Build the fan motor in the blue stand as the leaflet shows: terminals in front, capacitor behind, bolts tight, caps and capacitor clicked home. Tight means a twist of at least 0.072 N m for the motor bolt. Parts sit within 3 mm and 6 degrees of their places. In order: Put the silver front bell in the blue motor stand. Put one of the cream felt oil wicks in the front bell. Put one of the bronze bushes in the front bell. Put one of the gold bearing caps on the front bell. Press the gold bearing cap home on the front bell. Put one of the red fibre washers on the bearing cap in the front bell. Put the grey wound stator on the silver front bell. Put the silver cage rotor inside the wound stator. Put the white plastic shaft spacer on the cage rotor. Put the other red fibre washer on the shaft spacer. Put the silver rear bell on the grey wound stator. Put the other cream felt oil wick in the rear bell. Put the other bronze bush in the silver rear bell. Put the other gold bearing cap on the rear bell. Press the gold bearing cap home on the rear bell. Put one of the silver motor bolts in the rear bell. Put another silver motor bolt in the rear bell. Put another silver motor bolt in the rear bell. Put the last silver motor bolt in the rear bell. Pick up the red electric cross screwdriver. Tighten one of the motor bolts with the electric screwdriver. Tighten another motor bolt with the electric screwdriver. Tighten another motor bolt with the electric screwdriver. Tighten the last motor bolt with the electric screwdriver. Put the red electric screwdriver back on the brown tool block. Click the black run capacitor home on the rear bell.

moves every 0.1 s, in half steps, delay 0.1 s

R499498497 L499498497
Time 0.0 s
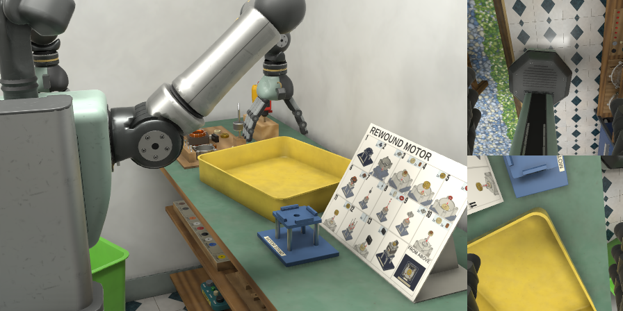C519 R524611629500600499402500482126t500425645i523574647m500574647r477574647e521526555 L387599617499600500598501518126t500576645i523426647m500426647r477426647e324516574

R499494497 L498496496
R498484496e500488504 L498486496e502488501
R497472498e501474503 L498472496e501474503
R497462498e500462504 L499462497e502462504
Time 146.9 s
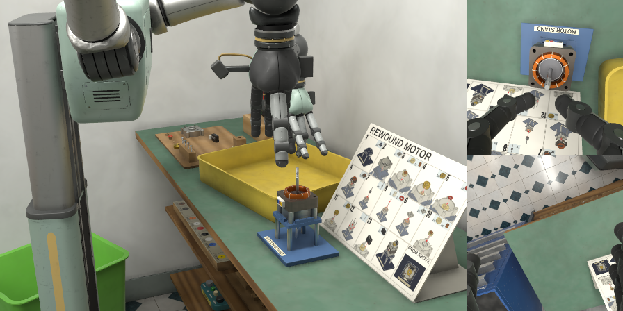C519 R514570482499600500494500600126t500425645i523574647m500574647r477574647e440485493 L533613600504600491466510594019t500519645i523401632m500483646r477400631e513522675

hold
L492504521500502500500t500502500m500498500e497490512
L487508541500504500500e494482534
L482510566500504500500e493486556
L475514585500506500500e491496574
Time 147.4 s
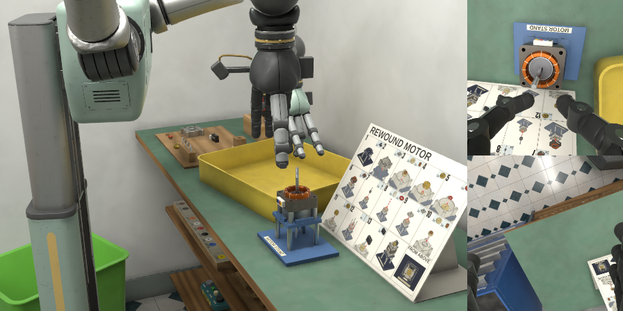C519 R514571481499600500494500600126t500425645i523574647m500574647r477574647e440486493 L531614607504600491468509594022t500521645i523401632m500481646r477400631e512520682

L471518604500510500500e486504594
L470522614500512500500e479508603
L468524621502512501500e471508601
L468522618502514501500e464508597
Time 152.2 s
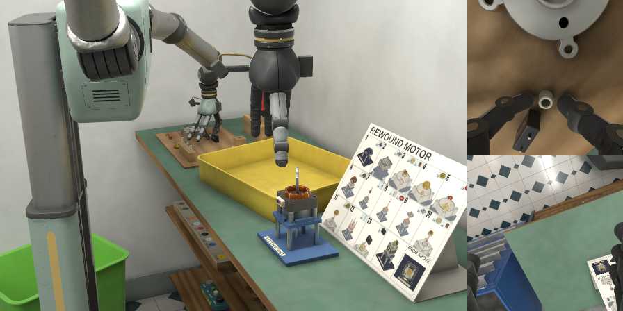C519 R514570482499600500494500600126t500425645i523574647m500574647r477574647e440486493 L474670822500600500564500577022t500521645i523401632m500481646r477400631e449560758

Lt500499500i500497497m500501500r500498498
Lt500496500m500504500
hold
Lt500496500m500504500
Lt500496500m500504500
Lt500496500m500504500
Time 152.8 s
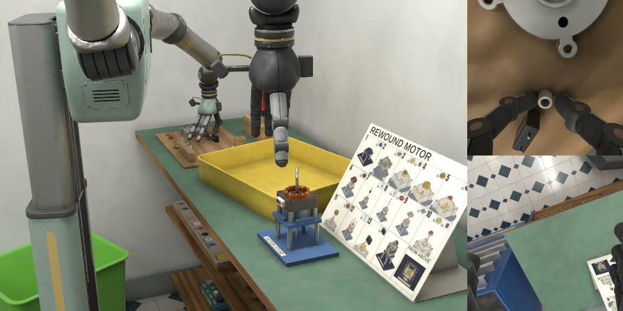C519 R514570482499600500494500600126t500425645i523574647m500574647r477574647e440486493 L475670822500600500564500577015t500518645i523402633m500485646r477400632e449560758

Lt500496500m500504500
Lt500496500m500504500
Lt500499499m500502499
L497500498t500496498i500498498m500507497r500499499
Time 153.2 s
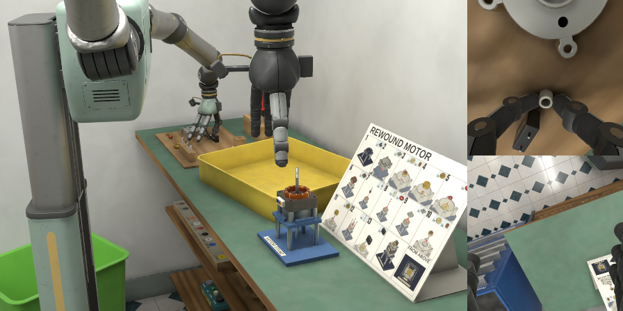C519 R514570482499600500494500600126t500425645i523574647m500574647r477574647e440486493 L475670822500600500564500577011t500516645i523402633m500487647r477400632e449560758

L497496498t500495498i500501501m500508497r500503502
L498480499i500504503r500505504
L499458497i500504503r500505504
L501432491t500497499m500505498
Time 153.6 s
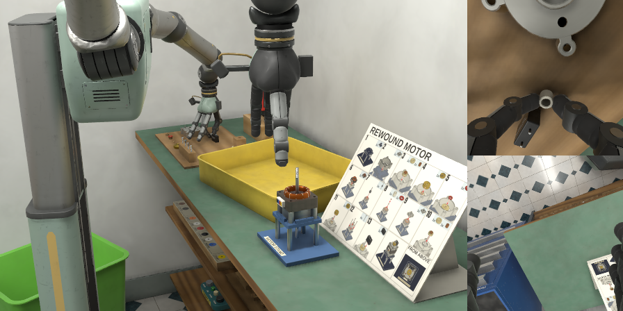C519 R514570482499600500494500600126t500425645i523574647m500574647r477574647e440486493 L475668822500600500564500576009t500515644i523405635m500488646r477406637e448559759

L502416478i500502501m500504498r500498499
L506416457
L513420438r500497498
L518434418i500503502m500505498
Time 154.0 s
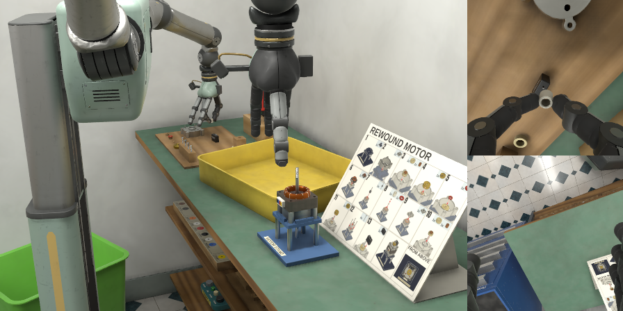C519 R513570482499600500494500600126t500425645i523574647m500574647r477574647e440486493 L477649814500600500565500576010t500515644i523408637m500488646r477406636e432547762

L524448400i500504502m500506498r500500499
L529462387t500496499i500505503m500507498r500502501
L532472382i500505503m500508497r500502501
L534480376i500504503
